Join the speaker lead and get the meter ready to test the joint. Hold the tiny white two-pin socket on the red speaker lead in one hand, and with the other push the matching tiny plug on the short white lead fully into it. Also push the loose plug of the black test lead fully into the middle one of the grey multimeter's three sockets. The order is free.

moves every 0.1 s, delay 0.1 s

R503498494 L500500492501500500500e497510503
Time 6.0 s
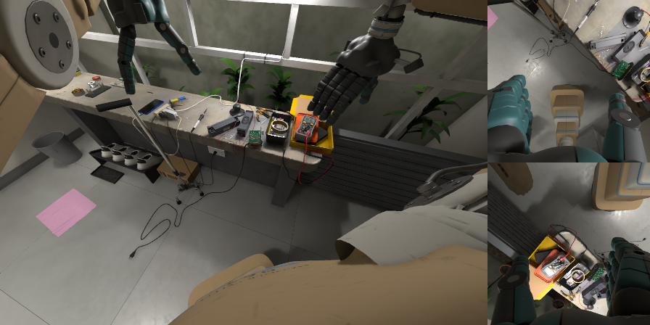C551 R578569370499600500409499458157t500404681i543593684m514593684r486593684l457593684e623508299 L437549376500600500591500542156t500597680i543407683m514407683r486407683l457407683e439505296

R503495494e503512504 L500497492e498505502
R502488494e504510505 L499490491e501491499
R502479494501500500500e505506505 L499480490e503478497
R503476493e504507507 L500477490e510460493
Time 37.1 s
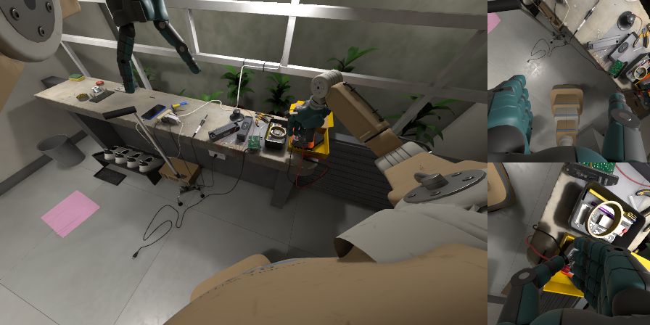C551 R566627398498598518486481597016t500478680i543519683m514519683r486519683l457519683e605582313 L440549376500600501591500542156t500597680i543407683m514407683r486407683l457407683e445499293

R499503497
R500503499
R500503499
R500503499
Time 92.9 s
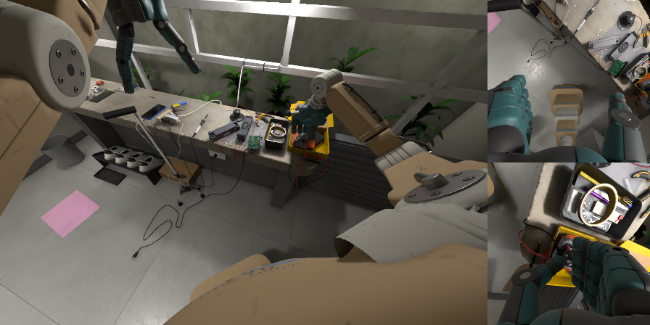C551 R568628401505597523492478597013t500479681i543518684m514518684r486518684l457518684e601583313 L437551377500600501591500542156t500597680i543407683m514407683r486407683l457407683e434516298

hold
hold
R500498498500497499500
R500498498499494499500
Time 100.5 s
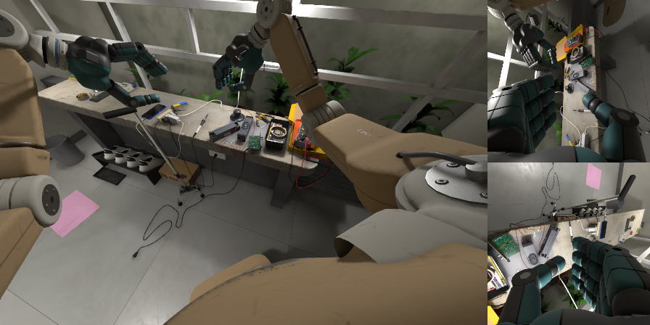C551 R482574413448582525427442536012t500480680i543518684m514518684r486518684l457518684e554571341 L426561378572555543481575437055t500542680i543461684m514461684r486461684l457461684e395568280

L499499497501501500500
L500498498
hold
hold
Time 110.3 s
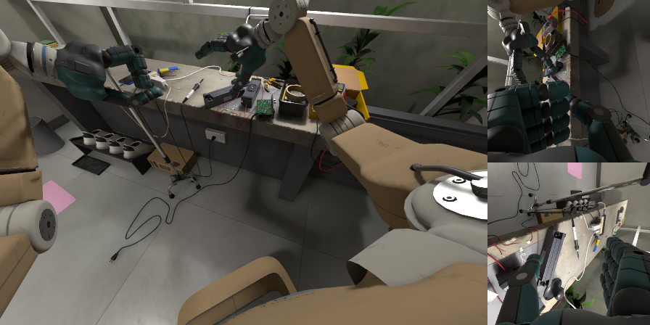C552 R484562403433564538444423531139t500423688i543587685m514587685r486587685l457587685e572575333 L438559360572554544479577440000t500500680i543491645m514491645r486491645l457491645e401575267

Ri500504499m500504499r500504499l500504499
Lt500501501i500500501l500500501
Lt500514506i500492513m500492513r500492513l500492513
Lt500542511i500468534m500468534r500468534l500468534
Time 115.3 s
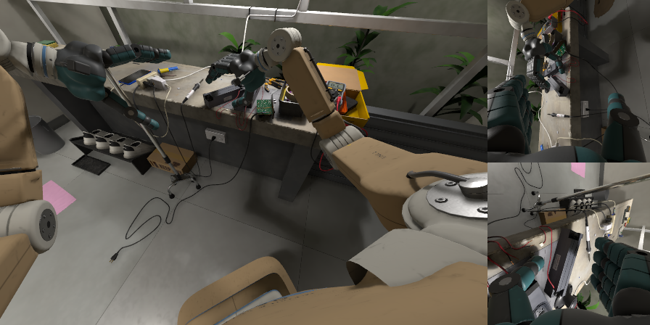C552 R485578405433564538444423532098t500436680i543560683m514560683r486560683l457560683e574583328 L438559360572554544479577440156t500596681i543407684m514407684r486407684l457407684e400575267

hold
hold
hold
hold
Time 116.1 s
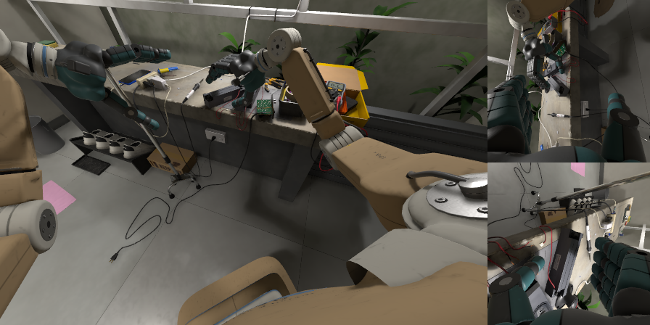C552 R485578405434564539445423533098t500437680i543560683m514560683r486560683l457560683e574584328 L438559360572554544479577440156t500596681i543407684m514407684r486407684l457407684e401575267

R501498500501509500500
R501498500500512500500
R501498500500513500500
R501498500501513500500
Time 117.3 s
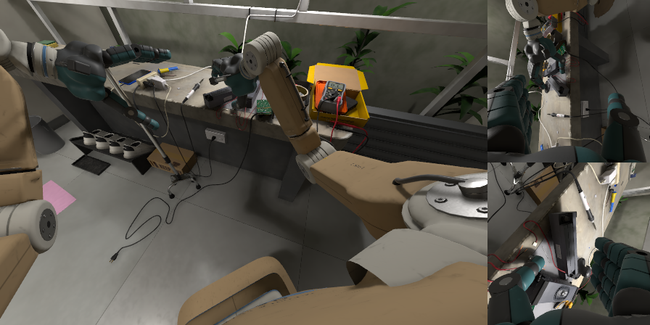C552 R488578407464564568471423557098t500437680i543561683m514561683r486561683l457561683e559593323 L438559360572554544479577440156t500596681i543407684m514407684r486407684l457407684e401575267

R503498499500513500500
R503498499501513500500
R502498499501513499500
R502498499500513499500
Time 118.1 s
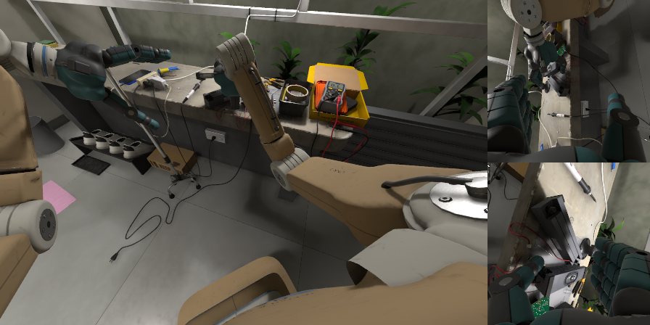C552 R491578408493564576495423564099t500436680i543561683m514561683r486561683l457561683e539596318 L438559360572554544480577440156t500596681i543407684m514407684r486407684l457407684e401575267

R503498498500512499500t500500499
R503498498500512500500
R502498499500511500500
R502499499500508499500t500500501
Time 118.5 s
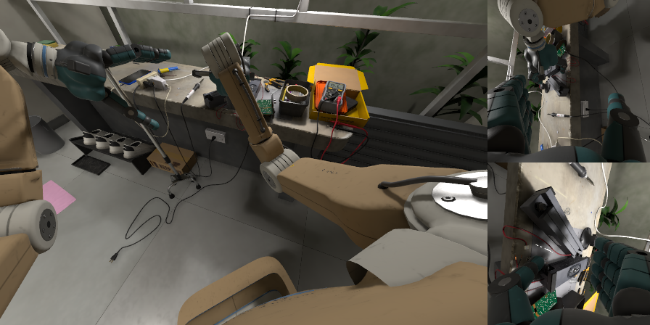C552 R493578407507564576507423564099t500436680i543561683m514561683r486561683l457561683e531595316 L438559360572554545480577440156t500596681i543407684m514407684r486407684l457407684e401575267

R502498499501506499500
hold
R500498499500501500500t500501500
hold
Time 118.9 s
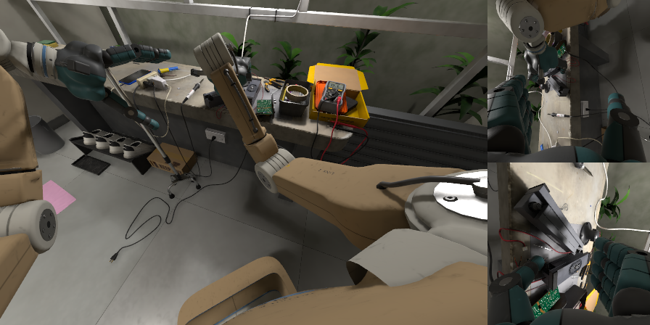C552 R493578407513564576511423563099t500436681i543561683m514561683r486561683l457561683e528594315 L438559360572554545480577440156t500596681i543407684m514407684r486407684l457407684e401575267

hold
hold
hold
hold
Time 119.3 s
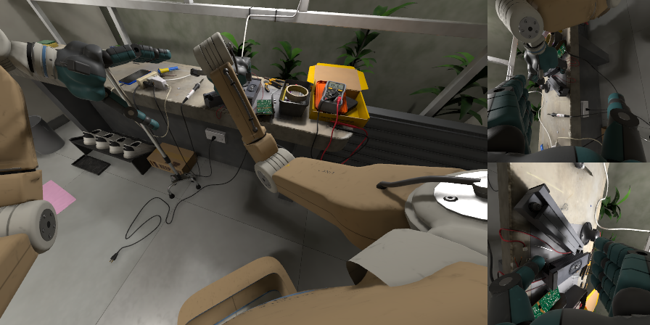C552 R493578407513564576511423563098t500437680i543561683m514561683r486561683l457561683e528593316 L438559360572554545480577440156t500596681i543407684m514407684r486407684l457407684e401575267

R502499499
R502499500
hold
hold
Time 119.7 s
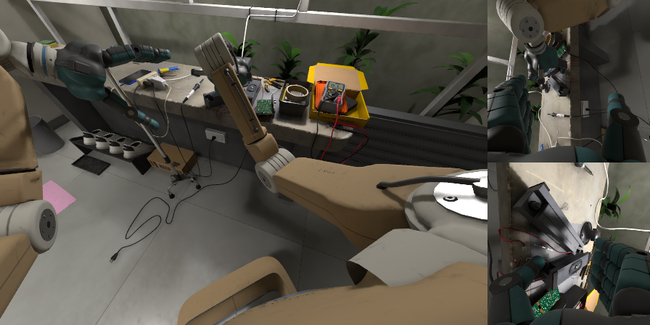C552 R493578408513564576511423563098t500437680i543561683m514561683r486561683l457561683e528594316 L438559360572554545480577440156t500596681i543407684m514407684r486407684l457407684e401575267

hold
R500496499t500499499
R500493499t500499499
R500493499500496500500t500499500
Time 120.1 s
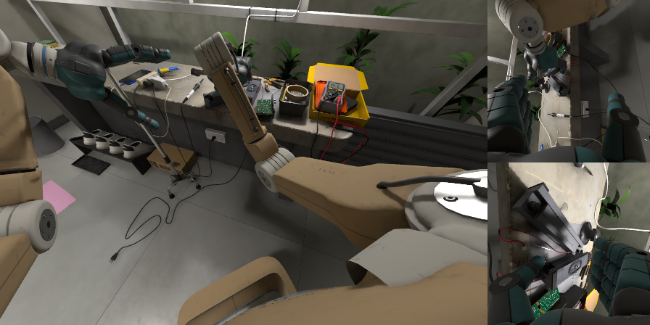C552 R493578408513564576511423563098t500437680i543561683m514561683r486561683l457561683e528593316 L438559360572554545480577440156t500596681i543407684m514407684r486407684l457407684e401575267

R499493499500492500500
R498494499500487500500
R497495499500483500500
R497497499500481501500
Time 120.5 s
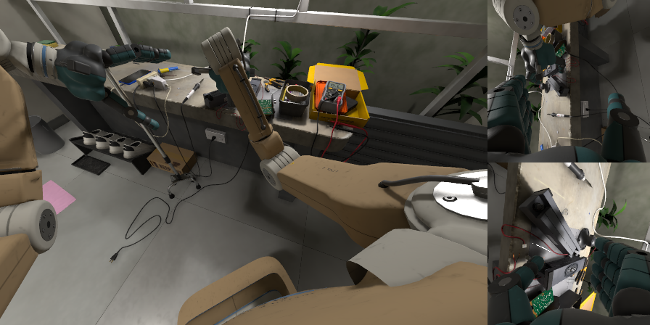C552 R492575408502564577501423564099t500436680i543561683m514561683r486561683l457561683e532593317 L438559360572554545480577440156t500596681i543407684m514407684r486407684l457407684e401575267

R497497499500481501500
R497497499500481500500
R496497499500481500500
R496499498500481501500
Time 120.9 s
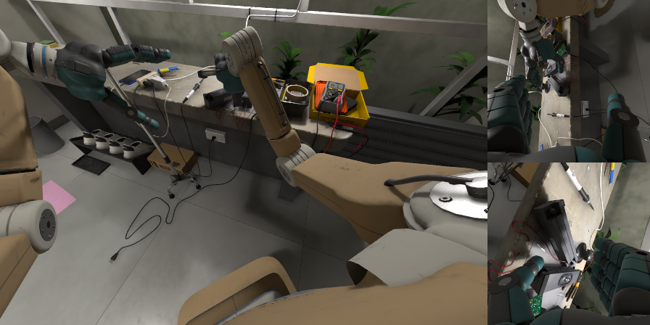C552 R490575407481564575483423562099t500436680i543561683m514561683r486561683l457561683e544594321 L438559360572554545480577440156t500596681i543407684m514407684r486407684l457407684e401575267

R496499497499481501500
R497498497499481501500
R497498497500481501500
R497499497500481501500
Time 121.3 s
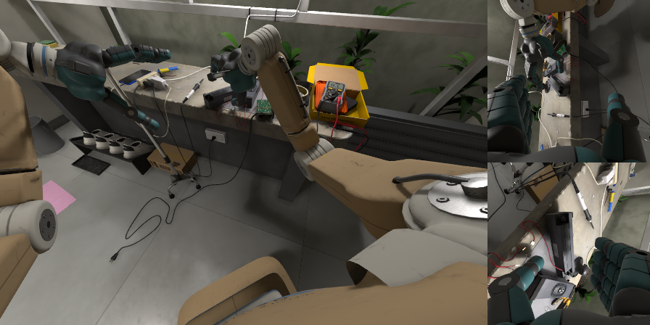C552 R488575406461564566467423555099t500436680i543561683m514561683r486561683l457561683e557592324 L438559360572554545480577440156t500596681i543407684m514407684r486407684l457407684e401575267

R497498496499481500500
R497498496499481500500
R497498496500481501500
R498498496500481501500
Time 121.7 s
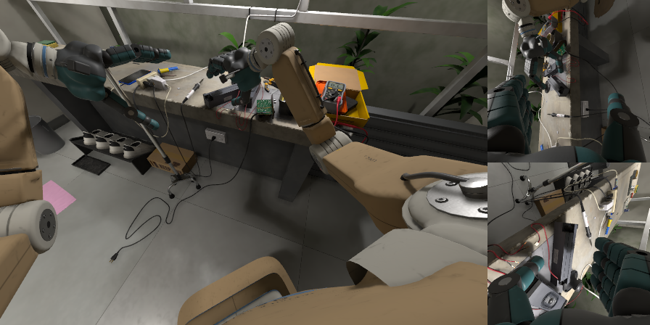C552 R486575405447565555454424545099t500436680i543561683m514561683r486561683l457561683e568587327 L438559360572554545480577440156t500596681i543407684m514407684r486407684l457407684e401576267

R498498496500482501500
R498497496500485501500
R499498497499490500500
R500498498499495500500
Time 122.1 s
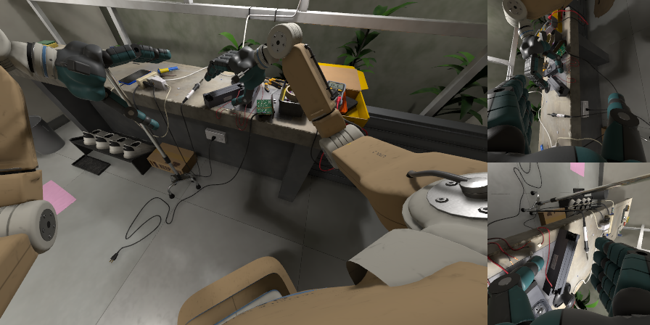C552 R485575403433564538444423531099t500436680i543561683m514561683r486561683l457561683e574583328 L438559360572554545480577440156t500596681i543407684m514407684r486407684l457407684e400575267

hold
hold
hold
hold
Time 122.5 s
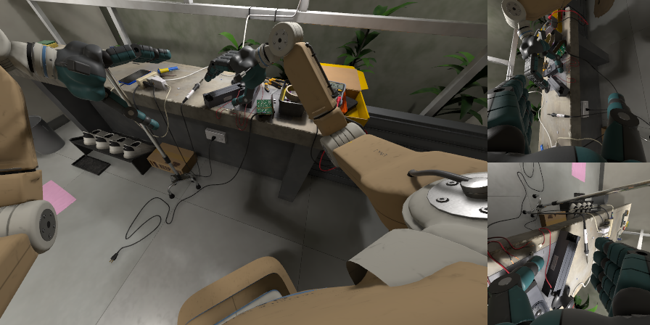C552 R485575403432564536443423530099t500436680i543561683m514561683r486561683l457561683e575582329 L438559360572554544480577440156t500596681i543407684m514407684r486407684l457407684e400575267

hold
R498497498
hold
hold
hold
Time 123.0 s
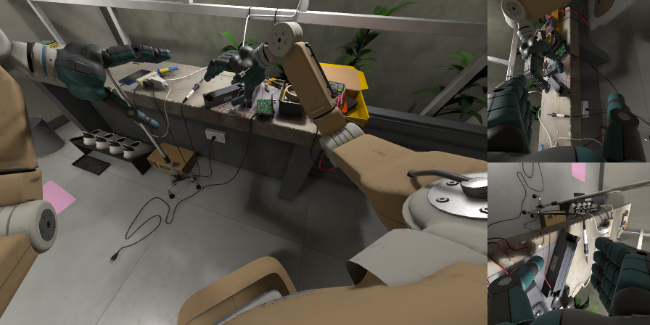C552 R484575403432564536443423530099t500436680i543561683m514561683r486561683l457561683e574582329 L438559360572554544479577440156t500596681i543407684m514407684r486407684l457407684e400575267

R501499499
R502500500
R502501501
R502502502
R502502501
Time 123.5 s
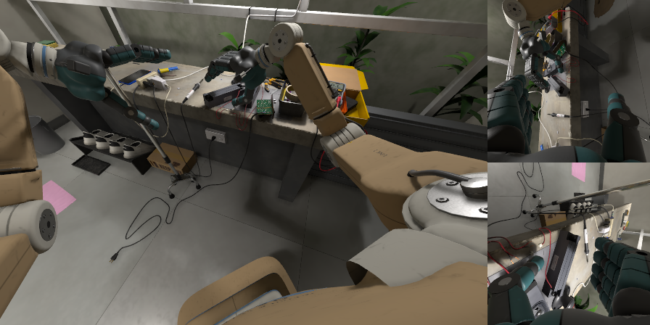C552 R485575403432564536443423530099t500436680i543561683m514561683r486561683l457561683e575582329 L438559360572554544479577440156t500596681i543407684m514407684r486407684l457407684e400575267

R502502500
R501501499501500500500
R500501499
R500501499
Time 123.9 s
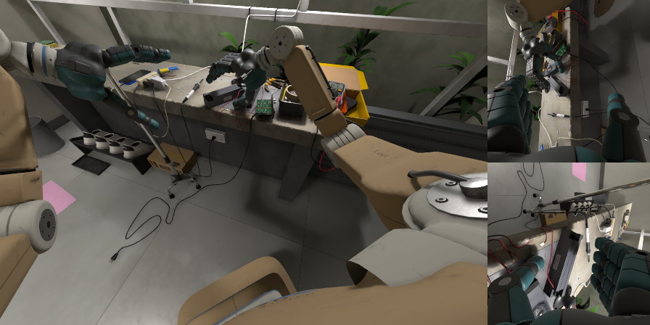C552 R486577404432564536443423530099t500436680i543561683m514561683r486561683l457561683e575582328 L438559360572554544479577440156t500596681i543407684m514407684r486407684l457407684e400575267

R500501499
R500501499t500501500
hold
hold
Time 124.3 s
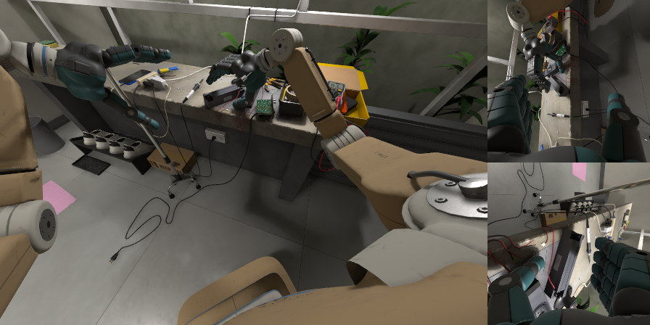C552 R486578404432564536443423530098t500436680i543561683m514561683r486561683l457561683e575583328 L438559360572554544479577440156t500596681i543407684m514407684r486407684l457407684e400575267

R500499499
Rt500499500
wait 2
R500498499500502500500t500498500
R500498500500505500500
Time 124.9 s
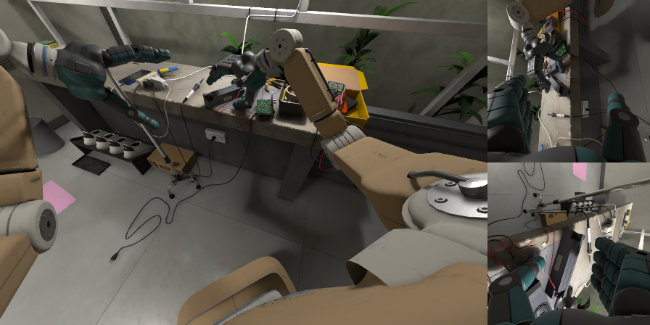C552 R486579405432564536443423530097t500437680i543561683m514561683r486561683l457561683e575583328 L438559360572554544480577440156t500596681i543407684m514407684r486407684l457407684e401575267

R500499500501508501500
R501499500501511501500
R501498501501512500500t500498500
R500499501500512500500t500497500
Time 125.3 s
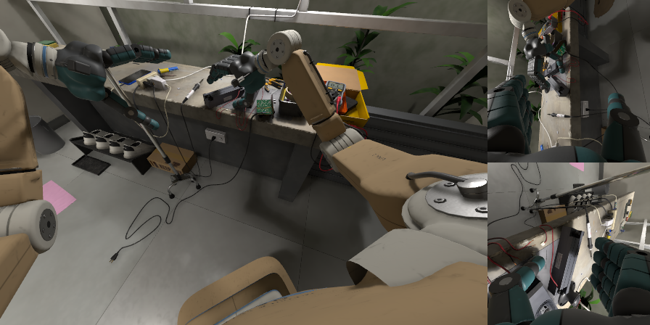C552 R486579405436564543447423536098t500437680i543561683m514561683r486561683l457561683e574585327 L438559360572554544479577440156t500596681i543407684m514407684r486407684l457407684e400575267

R500499501500511500500
R501499501501511500500
R501499500501512500500
R501499500501512500500
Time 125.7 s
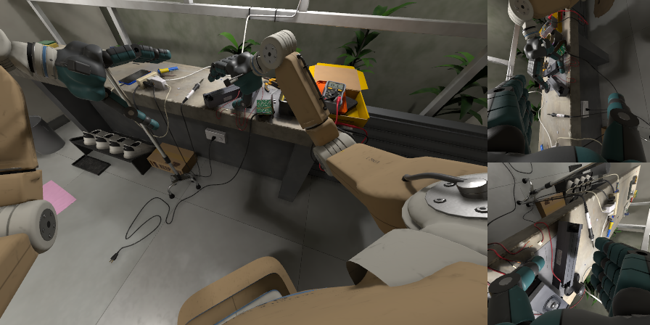C552 R487579406445564553454423545098t500437680i543561683m514561683r486561683l457561683e570588326 L438559360572554544479577440156t500596681i543407684m514407684r486407684l457407684e401575267

R501499500500509500500
R500499500500506500500
R500499500501504500500
hold
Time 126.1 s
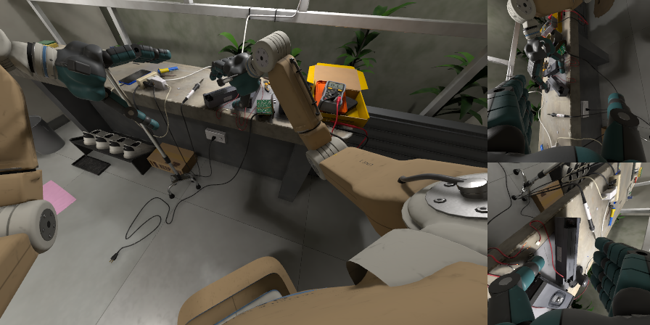C552 R488579407453564560461423551098t500436680i543561683m514561683r486561683l457561683e565591324 L438559360572554544479577440156t500596681i543407684m514407684r486407684l457407684e401575267

hold
hold
hold
hold
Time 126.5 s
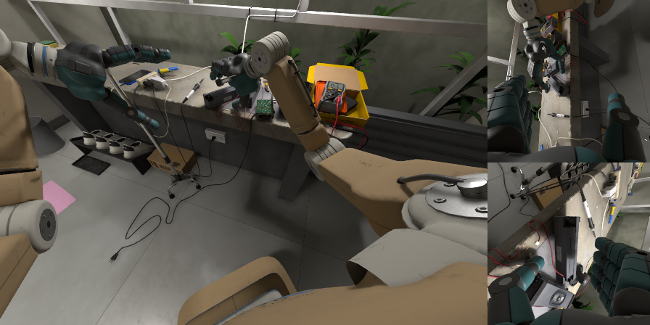C552 R488579407454564561461423551099t500436680i543561683m514561683r486561683l457561683e565591324 L438559360572554544480577440156t500596681i543407684m514407684r486407684l457407684e401575267

R500500498
R501500497
R502500497
R502499497
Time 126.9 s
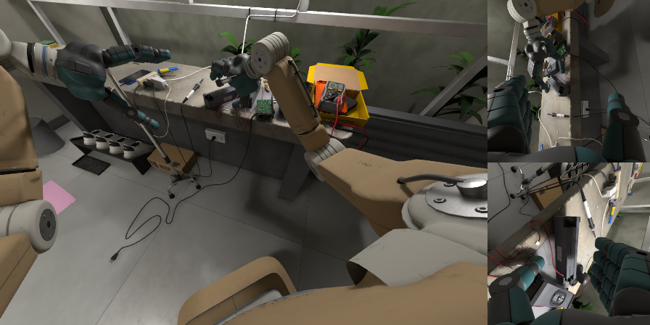C552 R488579407454564562461423551098t500437680i543561683m514561683r486561683l457561683e565592324 L438559360572554544480577440156t500596681i543407684m514407684r486407684l457407684e401576267

R502499497t500496500
R502499497
R502499497
hold
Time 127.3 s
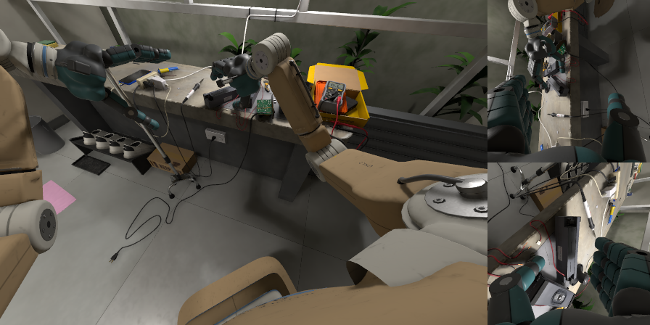C552 R488579406453563562462423551098t500437681i543561683m514561683r486561683l457561683e566592323 L438559360572554544480577440156t500596681i543407684m514407684r486407684l457407684e401575267

hold
hold
Rt500495500
hold
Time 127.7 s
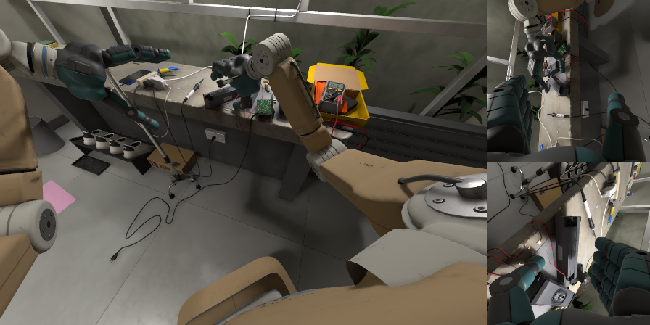C552 R489579406453563562462423550098t500437681i543561683m514561683r486561683l457561683e566592323 L438559360572554544480577440156t500596681i543407684m514407684r486407684l457407684e401575267

hold
R501500499
hold
hold
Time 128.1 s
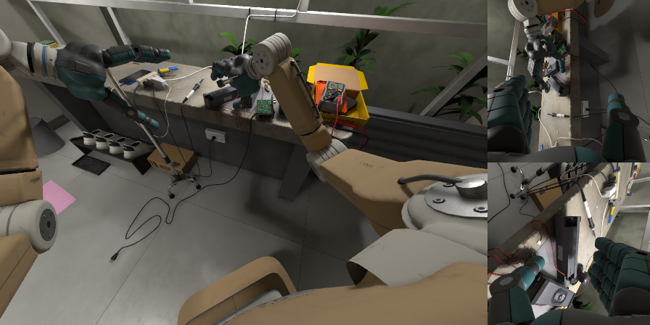C552 R489579406453563562462423550098t500437681i543561683m514561683r486561683l457561683e566592323 L438559360572554544480577440156t500596681i543407684m514407684r486407684l457407684e401575267

hold
Rt500495499
hold
hold
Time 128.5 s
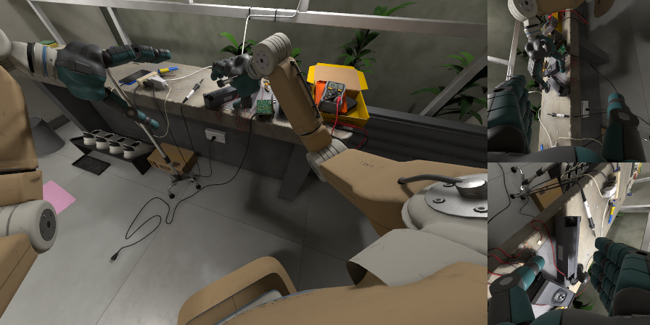C552 R489579406453563562462423551098t500437681i543561683m514561683r486561683l457561683e566592324 L438559360572554544480577440156t500596681i543407684m514407684r486407684l457407684e401576267

hold
R501500498500501499500
R501500498500504499500
R501500498500507500500
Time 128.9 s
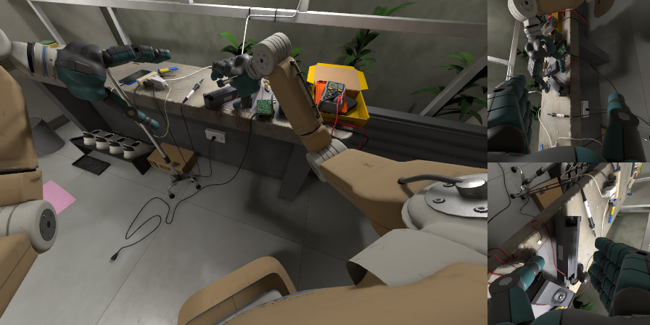C552 R489579406454564562462423551098t500437680i543561683m514561683r486561683l457561683e566592324 L438559360572554544480577440156t500596681i543407684m514407684r486407684l457407684e401575267

R500499498500508500500t500494499
R500499497500509500500
R499499497500509500500
R499500497499510500500
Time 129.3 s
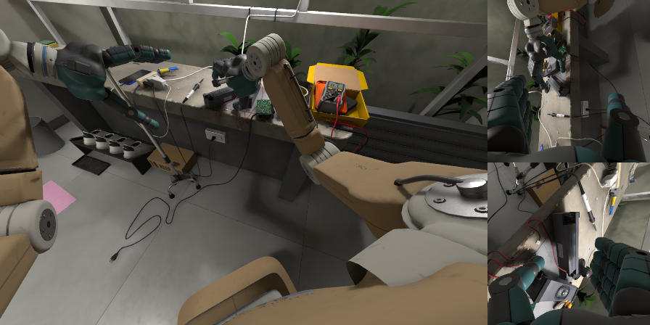C552 R489579406461563567468423555098t500436680i543561683m514561683r486561683l457561683e561594322 L438559360572554544479577440156t500596681i543407684m514407684r486407684l457407684e401575267

R499500496499510500500
R499500496499510500500
R499499496500509500500t500494500
R499499496500508500500
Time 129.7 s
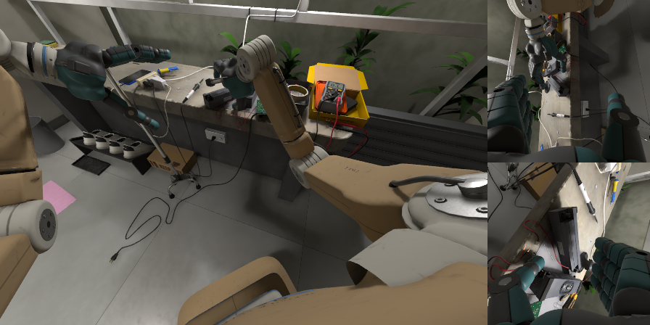C552 R490579406471564571476423559098t500437680i543561683m514561683r486561683l457561683e553596320 L438559360572554544479577440156t500596681i543407684m514407684r486407684l457407684e401575267

R499500496499506500500
hold
hold
hold
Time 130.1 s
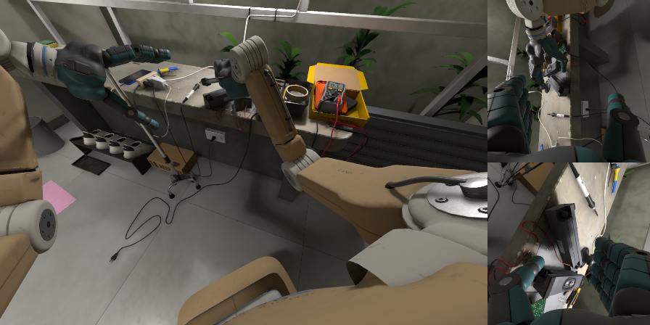C552 R490579405477564574480423561098t500437680i543561683m514561683r486561683l457561683e548597319 L438559360572554545480577440156t500596681i543407684m514407684r486407684l457407684e401575267

hold
hold
R499500498
hold
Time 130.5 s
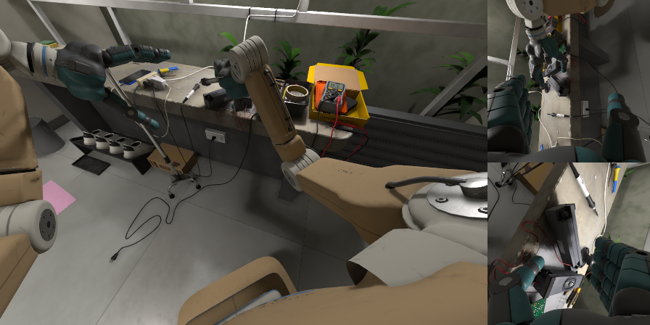C552 R490579405478564574480423561098t500436680i543561683m514561683r486561683l457561683e548597319 L438559360572554545480577440156t500596681i543407684m514407684r486407684l457407684e401575267

R499500498500502501500
R499500498500505501500
R499500498499508501500
R499500498499510501500
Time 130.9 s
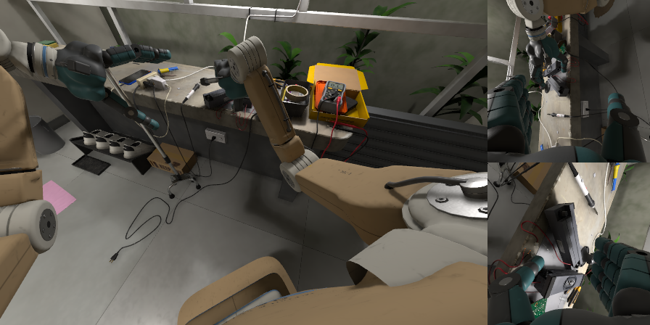C552 R490579405480564575483423561099t500436680i543561683m514561683r486561683l457561683e546597318 L438559360572554544480577440156t500596681i543407684m514407684r486407684l457407684e401576267

R499500497500510500500
R499500497500510500500
R499500497500510501500
R499500497500511501500
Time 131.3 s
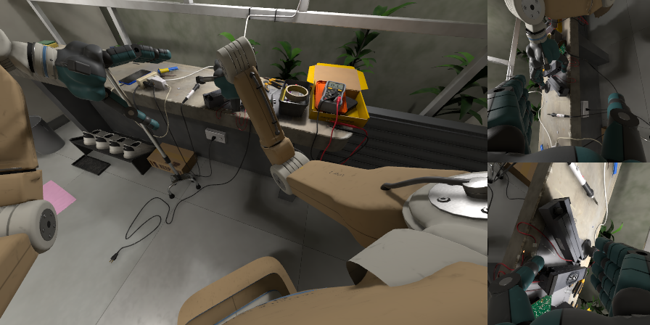C552 R491579405491564576491423563099t500436680i543561683m514561683r486561683l457561683e538598316 L438559360572554544480577440156t500596681i543407684m514407684r486407684l457407684e401575267

R499500497500511501500
R499500497499510501500
R499500496499510501500
R499500496500510500500
